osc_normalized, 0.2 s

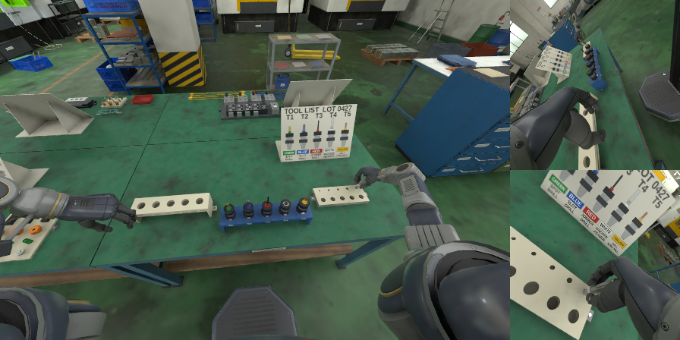R 548 -565 59, -1 0 -100, 100 8 -1, 12, tips 15 32 125, 24 58 126, 6 60 126, -10 40 62, -21 40 56. L 341 373 255, 0 0 -100, -25 97 0, 40, tips 15 -19 124, 24 -74 125, 7 -74 125, -10 -40 66, -21 -39 60. Base. Camera 111 -7 743, 64 -6 -77, -9 -100 0

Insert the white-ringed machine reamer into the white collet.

[-0.035, 0.115, 0.139, 0.002, -0.011, 0.083, 1.00, 0.004, 0.007, -0.006, 0.000, 0.000, 0.000, 0.002, -0.007, -0.008, 0.000, 0.000, -0.009, 0.000, 0.000, 0.000, 0.001, -0.003, 0.001, 0.000, 0.000, 0.000, 0.16, 0.000, 0.000, 0.000, 0.000, 0.000, 0.000, 0.000, 0.000, 0.000, 0.000, 0.000, 0.000, 0.000, 0.000, 0.000, 0.000, 0.000, 0.000]
